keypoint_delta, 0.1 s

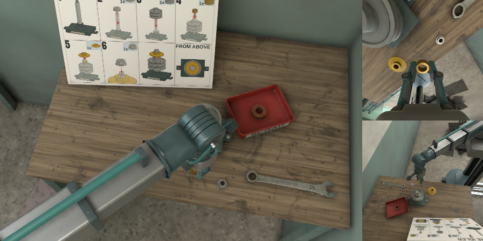R 39 912 302, 0 100 0, 64 0 -76, 29. Base. Camera 1008, 0 91 42, 100 0 0

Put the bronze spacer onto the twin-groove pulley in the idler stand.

R507443541503500496497500504 B500500500
